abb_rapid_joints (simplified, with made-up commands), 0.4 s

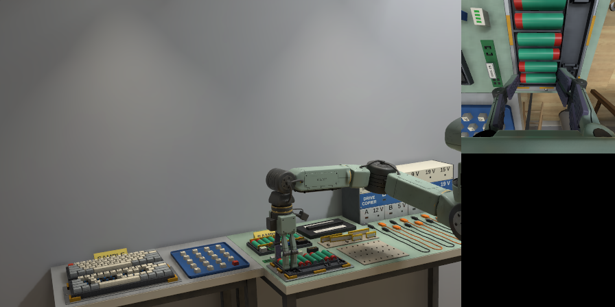R joints 11 99 -84 93 -81 95 -172, 657 322 835, 0 0 -100, -97 25 0, 69. Torso joints 562. Camera -548 1328 1453, 81 -56 -18, -58 -82 -6
MoveAbsJ [10.6,98.9,-83.8,93.1,-80.8,95.3,-171.8], v10, fine, tool0;
g_MoveTo 69.4;
Set_torso [562.4];

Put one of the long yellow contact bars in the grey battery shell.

MoveAbsJ [10.8,100.1,-82.7,92.7,-79.5,96.4,-170.8], v40, fine, tool0;
g_MoveTo 69.3;
